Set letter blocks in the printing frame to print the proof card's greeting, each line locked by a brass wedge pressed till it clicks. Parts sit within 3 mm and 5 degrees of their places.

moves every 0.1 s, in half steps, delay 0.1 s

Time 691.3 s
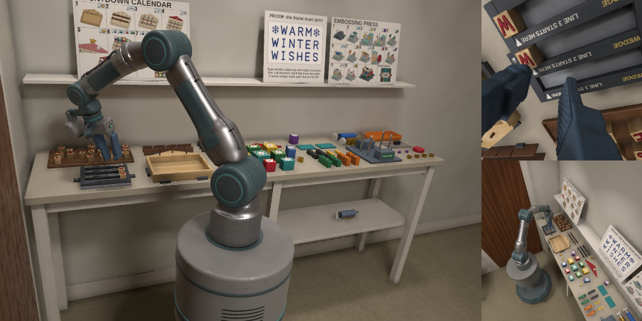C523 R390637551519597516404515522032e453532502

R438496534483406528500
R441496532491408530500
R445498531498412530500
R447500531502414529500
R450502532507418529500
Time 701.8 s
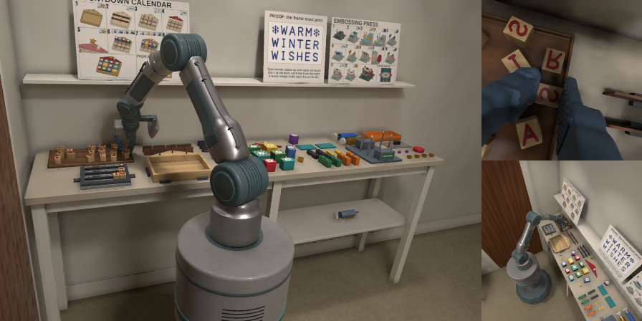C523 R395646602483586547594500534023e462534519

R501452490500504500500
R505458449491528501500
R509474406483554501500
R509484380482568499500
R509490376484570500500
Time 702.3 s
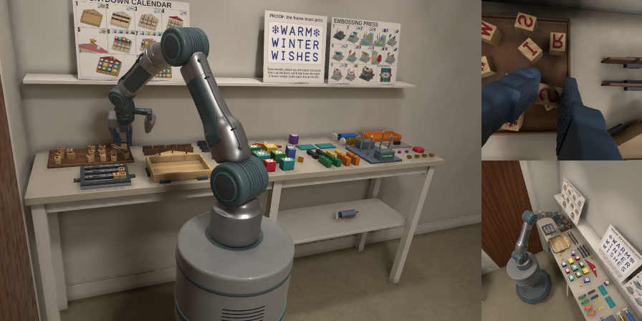C523 R396638590493590544600503509023e464530512

R509490376488572498500
R508492376489574495500
R507494377494574493500
R505498376499574492500
R506500376504574491500
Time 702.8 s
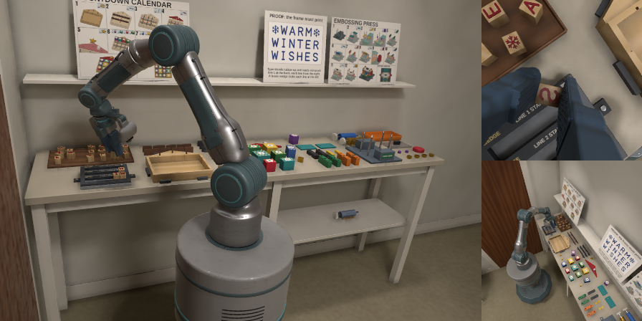C523 R398636558520592533585500447023e458528501

R504502379506572488500
R503502393509564489500
R503504412509552489500
R505504438506536492500
R504502463503522495500
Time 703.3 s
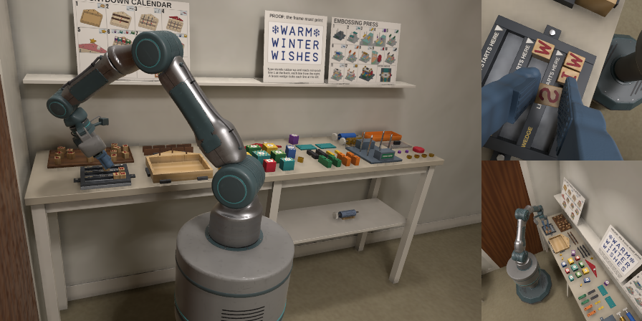C523 R398637532543588522545500411023e449532493

R503500484501512498500
R502498494
hold
hold
R502510496500504500500
R503522497498508499500
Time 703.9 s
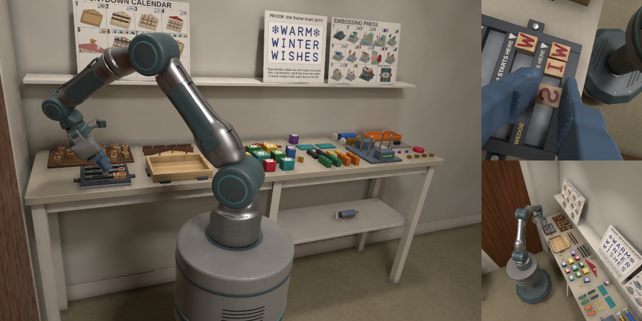C523 R398637529546587519538500408023e447534492

R503526499498508499500
R503520499
R501514498
R503512499
R504508499
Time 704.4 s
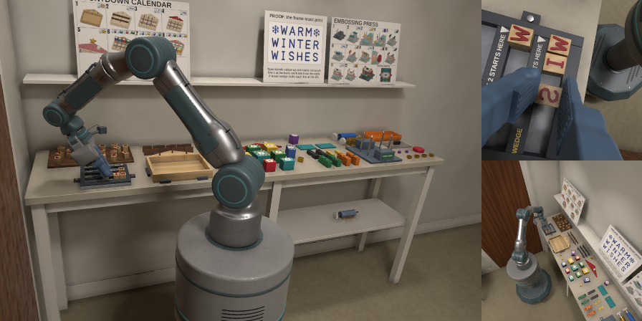C523 R398643528547587516534499406023e444536494

R504506499
R504502499
R506500500
hold
hold
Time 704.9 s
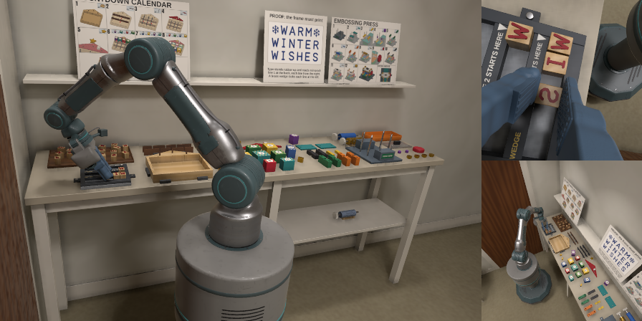C523 R399645529547587516534499406023e444537494

hold
R501498498500500500510
R501498496500500500504
R503496497
R503492497
R503486499
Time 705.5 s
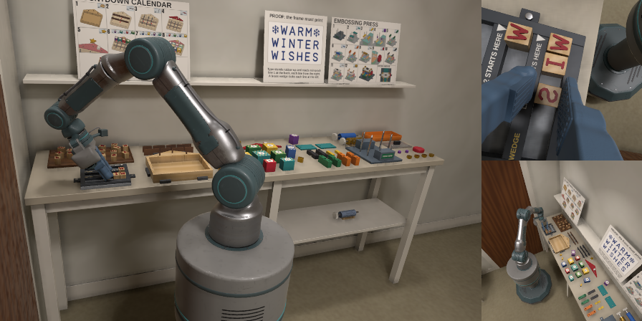C523 R399645528547587516534499406027e444537494

R503470499
R498456506503504503504
R471464534514524520500
R441482566525546538500
R426496584527560548500
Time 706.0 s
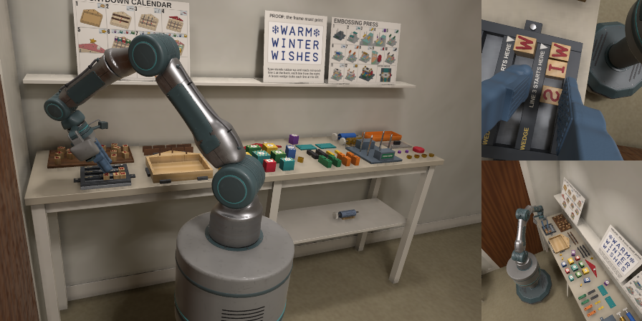C523 R397638531543589517528504404031e447534494

R425500587524564551497
R425502589520564552500
R423504589515564552500
R424506590512566553500
R426508586507564551500
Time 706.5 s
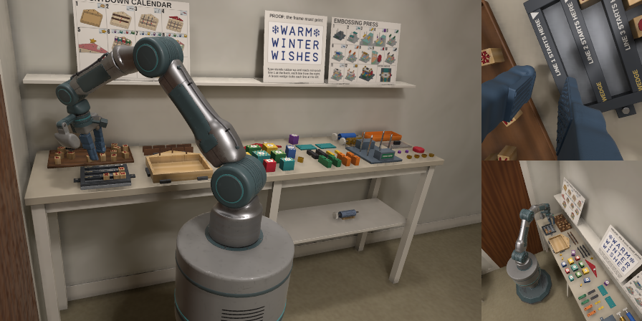C523 R377639554512597519467522408028e447537504

R437506577502556546500
R450506561500544539500
R467504541499530527500
R479502524500518517500
R492498512501510508500
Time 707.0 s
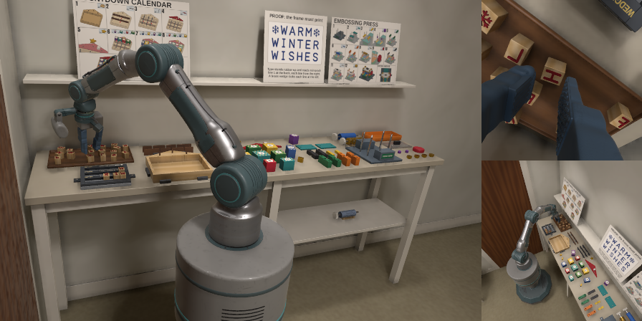C523 R362641571487597520425503434028e446543512

hold
R501498498
hold
R501500498
R501506498500498503500
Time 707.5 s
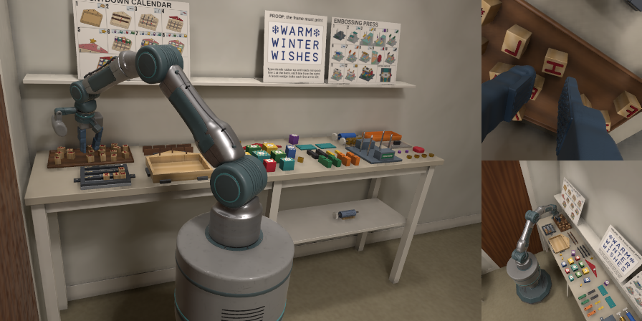C523 R361641573484597521422501437028e446543513

R501516498
R501522498
R501524498
R501518498
R503510497
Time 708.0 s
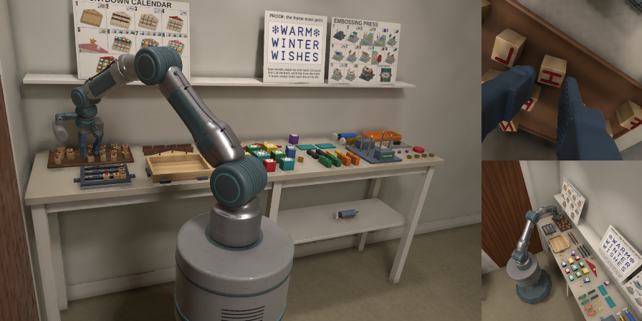C523 R360647573483596521423500436028e445544514

R503504497
R501500498500500500491
R503498500
hold
hold
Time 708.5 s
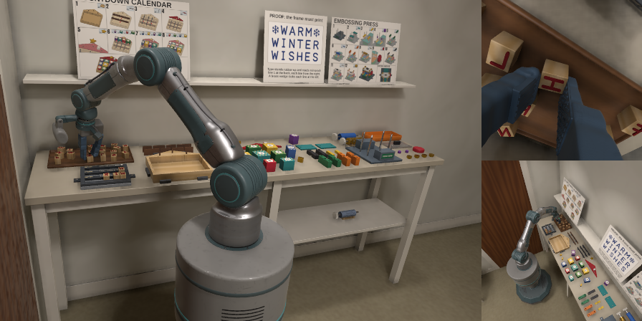C523 R360648573483596521423500436023e444545514

R501496498
R501488498500500500496
R501478498
R503460497
R506450492500494500500
R523456459500472497500
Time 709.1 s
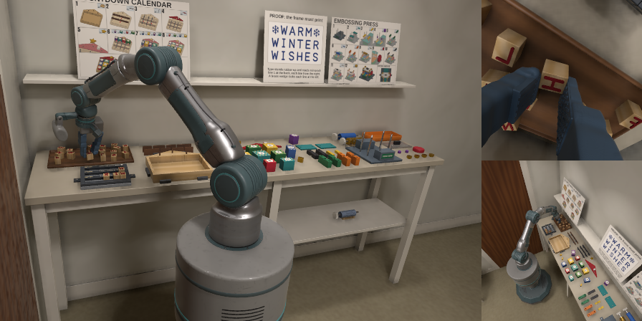C523 R360645573483596520423500436023e445544514

R543474424497446495500
R554482403497432494500
R559486402495428494500
R558490402495426496500
R558494402495426498500
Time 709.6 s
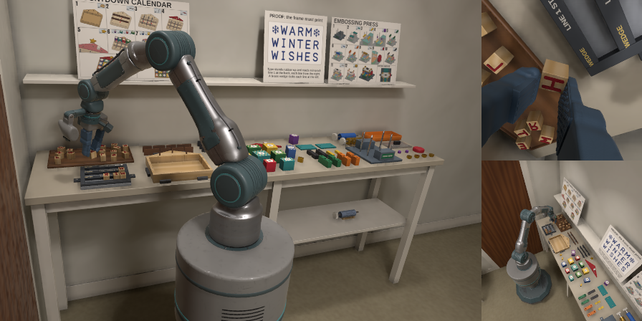C523 R370638555479597511458502409023e456531505

R560496402496426501500
R559500403496428503500
R553502414498436504500
R542504432497446506500
R530502453497462504500
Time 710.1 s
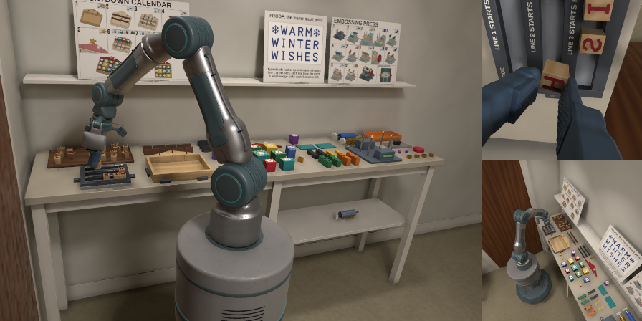C523 R385638531476597495521501402023e469521496

R519500472499478502500
R509500486499490502500
hold
hold
hold
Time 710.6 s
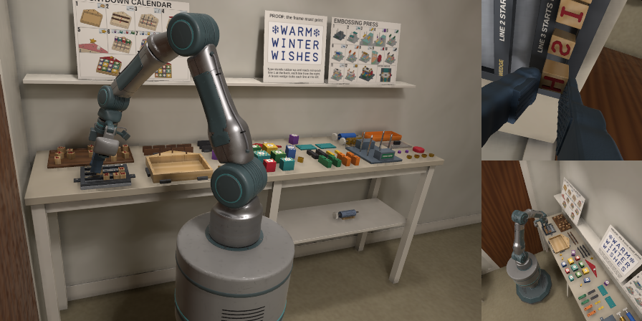C523 R389639524475596490540501408023e472520494

R500508500498502499500
R500520500497504497500
R500524500
R503518499
R503514497
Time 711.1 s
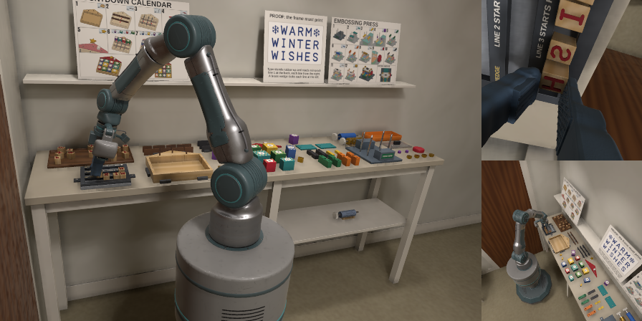C523 R388642525477597489538498407023e469521496

R503512499
R504510500
R508506501
R514502503
R516498504
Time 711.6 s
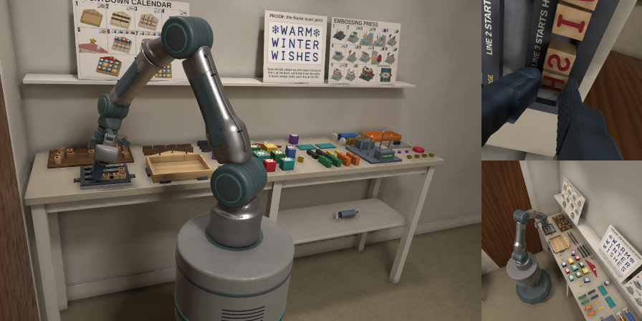C523 R389646525476597489538498407023e468522497

R517496505
R515498506
hold
R504498500
hold
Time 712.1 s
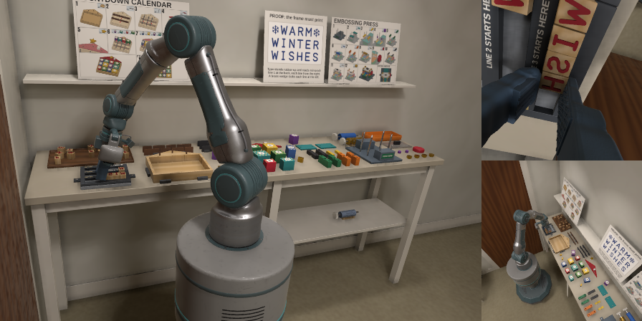C523 R392646526476596489538498407023e469521497

hold
hold
R503498499500500500510
R503498497500500500504
hold
hold
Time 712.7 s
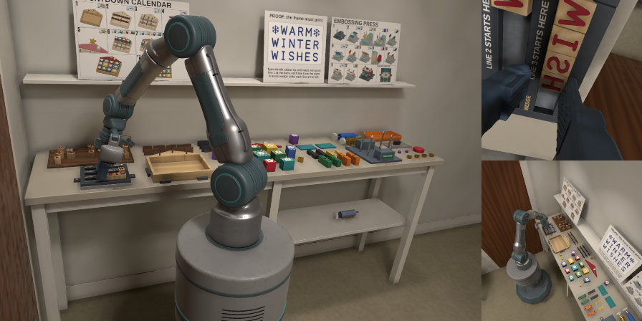C523 R392646526476597489538498407032e469521497

hold
hold
R501494498
R501490498
R501476498
R503458499
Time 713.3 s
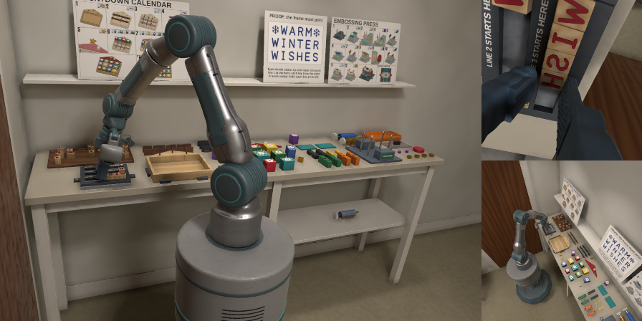C523 R392645526477597489538498407027e470521497

R484456519509490499504
R453472555526474495500
R428492582538460492500
R419498593541454490500
R420496594541454488500
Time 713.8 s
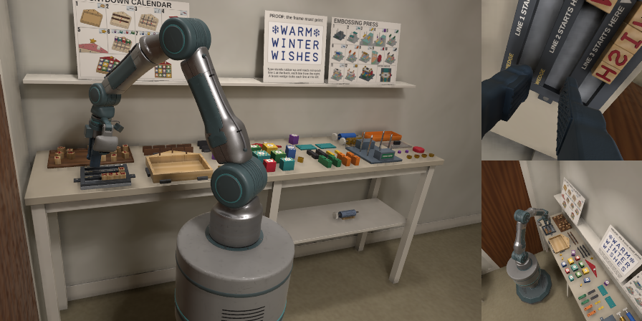C523 R382639538481598503556513418031e466523497

R420494595541454486500
R421496593542454484500
R420498593540456482500
R419500594540456479500
R419502595538456474500
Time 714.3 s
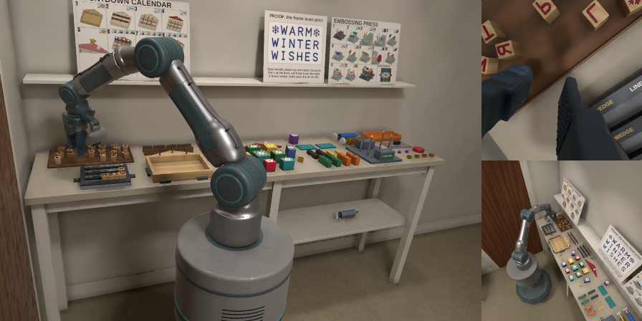C523 R360638562490595530586524454031e448537504

R420502595537458472500
R421502593536460473500
R426502585533462473500
R438502570529468476500
R454502550521478482500
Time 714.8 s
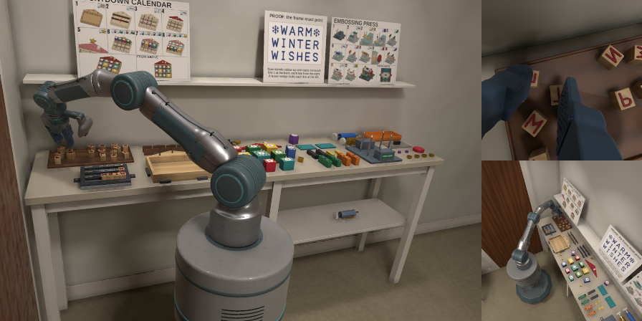C523 R340639585497584554599508493031e429563511

R473500531515488489500
R489498516508494494500
hold
hold
hold
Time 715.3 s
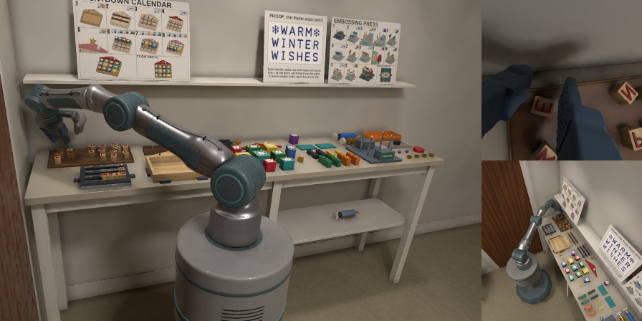C523 R335640592500580560600500501031e422581513

R504506498502498502500
R504516496
R504522496
R504524498
R504520498
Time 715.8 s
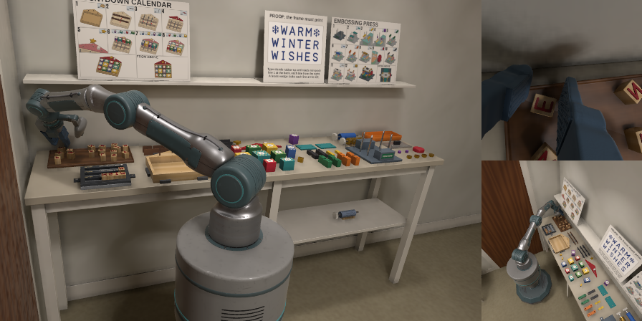C523 R335643591498579561600500502031e422579513

R504512498
R504506498
R504500498502500500488
hold
hold
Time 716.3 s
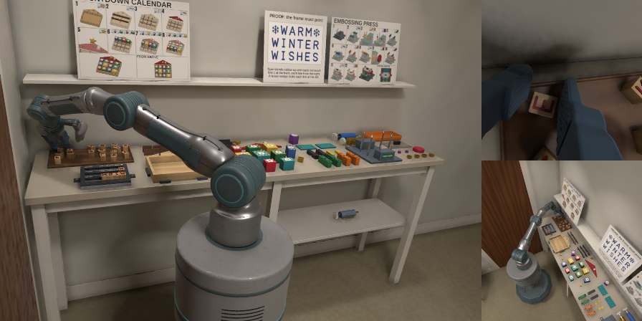C523 R335647591499579561600500502026e422580513

hold
hold
R502488498
R502478498
R504460498
R506452494498506506500
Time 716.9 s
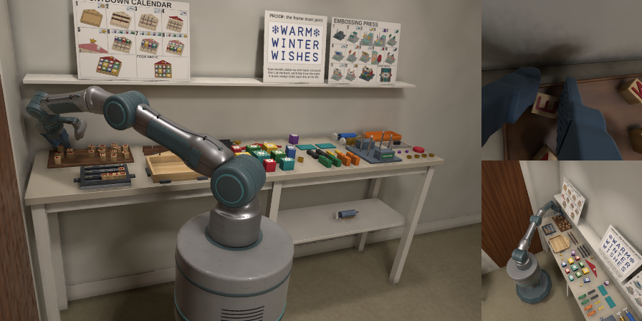C523 R335644591498579561600500502023e422579513

R518464476490530528500
R531484456483556550500
R541492442477570559500
R540494441473574559500
R537494442471578556500
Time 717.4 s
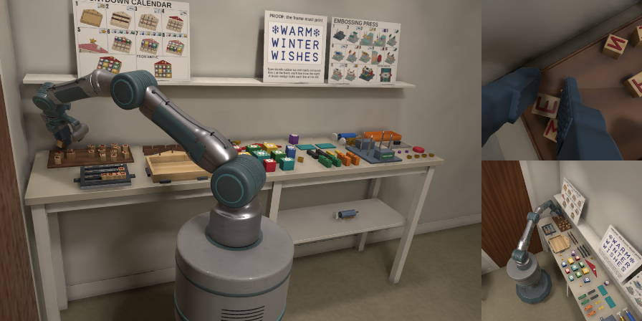C523 R341638582492584553587532462023e429563510

R534494443469578555500
R535494442468580552500
R535492446465580551500
R533490447463580547500
R532490447460580544500
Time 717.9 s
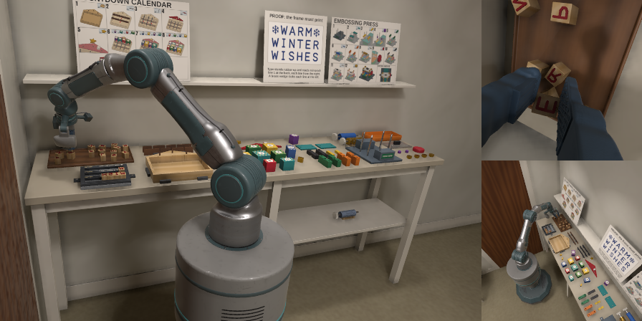C523 R349638568482591537519541411023e440546506

R533490449459582540500
R534490452458582536500
R535488454455582534500
R535490454454582531500
R534490455452582528500
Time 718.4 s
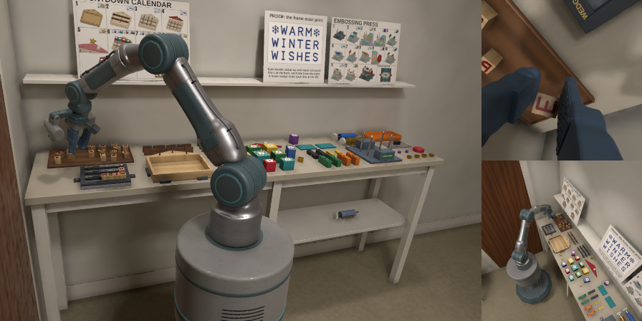C523 R357636556471594520443499418023e451534504

R536492456450582525500
R538492459447582522500
R540494460445582518500
R541496459442580514500
R542496458443578511500
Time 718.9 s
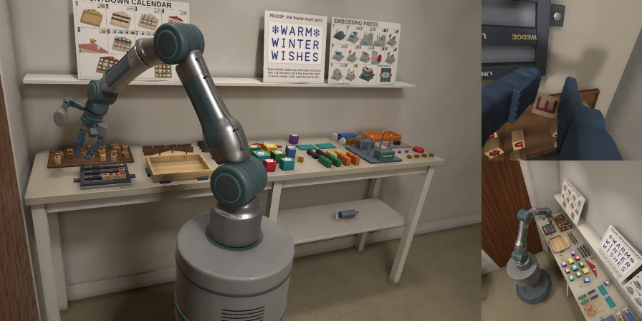C523 R367635545459591501409460488023e461527502

R543498459442578509500
R543502458438576506500
R545504459437576503500
R545504458436572500500
R540502462444562498500
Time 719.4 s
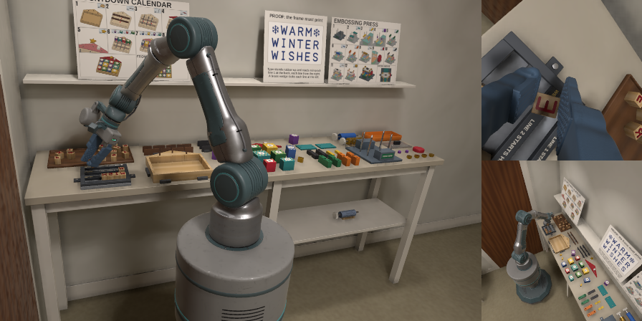C523 R377636535449585485433472569023e470522502

R534504469452550498500
R523504478467534497500
R515502486480520498500
R508498493492508498500
hold
